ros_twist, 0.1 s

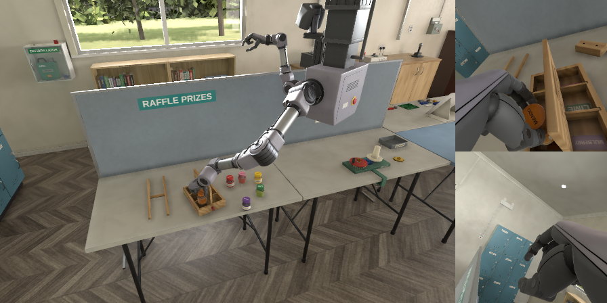R 644 -37 1529, 41 68 -61, 48 41 78, 15, tips 15 25 124, 22 68 126, 5 43 74, -11 40 66, -27 38 59. L 349 610 881, 4 -20 -98, -99 -15 -1, 37, tips 15 -21 124, 23 -73 126, 5 -73 125, -12 -42 56, -28 -39 51. Base. Camera -575 1248 1789, 64 -58 -50, -68 -73 -2

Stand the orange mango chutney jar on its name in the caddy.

right_twist: {linear: {x: 0.000, y: 0.000, z: 0.000}, angular: {x: 0.00, y: 0.00, z: 0.00}}
right_gripper: {position: 0.016}
right_thumb: {thumb_x: 0.000, thumb_y: 0.000, thumb_z: 0.000}
right_index: {index_x: 0.000, index_y: 0.000, index_z: 0.000}
right_middle: {middle_x: 0.000, middle_y: 0.000, middle_z: 0.000}
right_ring: {ring_x: 0.000, ring_y: 0.000, ring_z: 0.000}
right_little: {little_x: 0.000, little_y: 0.000, little_z: 0.000}
left_twist: {linear: {x: -0.002, y: 0.005, z: -0.044}, angular: {x: 0.00, y: 0.04, z: 0.00}}
left_gripper: {position: 0.022}
left_thumb: {thumb_x: 0.000, thumb_y: 0.000, thumb_z: 0.000}
left_index: {index_x: 0.000, index_y: 0.000, index_z: 0.000}
left_middle: {middle_x: 0.000, middle_y: 0.000, middle_z: 0.000}
left_ring: {ring_x: 0.000, ring_y: 0.000, ring_z: 0.000}
left_little: {little_x: 0.000, little_y: 0.000, little_z: 0.000}
cmd_vel: {linear: {x: 0.000, y: 0.000}, angular: {z: 0.00}}
